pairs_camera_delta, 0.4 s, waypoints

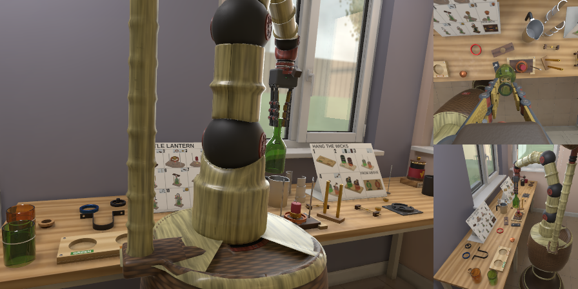R 224 -84 1088, -7 98 16, 93 0 37, 29. Base. Camera 486, 6 -99 -16

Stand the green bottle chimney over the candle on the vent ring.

position x=+96 y=+37 z=+43 rotation rx=+0.6 ry=+0.1 rz=-0.5 grip=-11 | base forward=+0 left=+1 turn_left=+0.0
